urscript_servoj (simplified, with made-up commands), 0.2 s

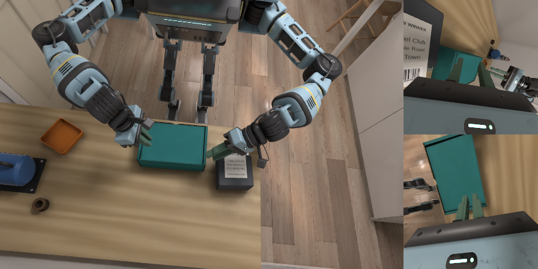R joints 130 26 -84 75 -73 81 -41, 617 -79 161, 3 39 -92, 100 0 4, 10. L joints 117 47 -79 91 -67 46 50, 638 131 146, 32 -76 -56, 11 -56 82, 35. Torso joints 303. Base. Camera 894 60 888, -40 4 -92, -8 99 8
right: servoj([2.2776, 0.4523, -1.4680, 1.3057, -1.2760, 1.4180, -0.7147])
right: rq_move(233)
left: servoj([2.0383, 0.8247, -1.3742, 1.5900, -1.1732, 0.8105, 0.8673])
left: rq_move(174)
set_torso([0.303])
set_base([0.000, 0.000, 0.0000])

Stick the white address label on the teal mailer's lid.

right: servoj([2.2798, 0.4506, -1.4648, 1.2792, -1.2715, 1.4308, -0.7355])
right: rq_move(232)
left: servoj([1.9071, 1.0292, -1.3132, 1.7918, -1.1288, 0.6055, 0.8859])
